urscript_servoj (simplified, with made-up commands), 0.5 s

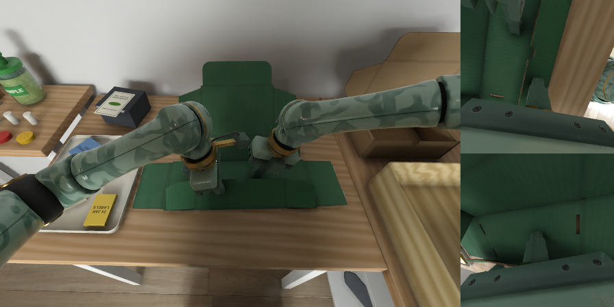R joints 103 30 -118 102 109 -52 78, 478 -69 15, 1 35 -94, 4 -93 -35, 0. L joints 62 23 -63 113 104 -120 30, 414 26 48, -2 -24 -97, -100 -3 2, 0. Torso joints 262. Base. Head 0 52. Camera 171 0 491, 62 0 -78, 0 -100 0
right: servoj([1.7988, 0.5315, -2.0510, 1.7763, 1.8982, -0.9020, 1.3587])
right: rq_move(255)
left: servoj([1.0823, 0.3928, -1.1069, 1.9662, 1.8186, -2.0918, 0.5184])
left: rq_move(255)
set_torso([0.262])
set_base([0.000, 0.000, 0.0000])
set_head([0.0002, 0.9018])

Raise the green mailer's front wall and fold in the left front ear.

right: servoj([1.7808, 0.5229, -2.0576, 1.7676, 1.8915, -0.8972, 1.3508])
left: servoj([1.0955, 0.4148, -1.1423, 2.0915, 1.7725, -2.1046, 0.6224])
set_base([0.000, 0.000, -0.0001])
set_head([-0.0018, 0.9020])
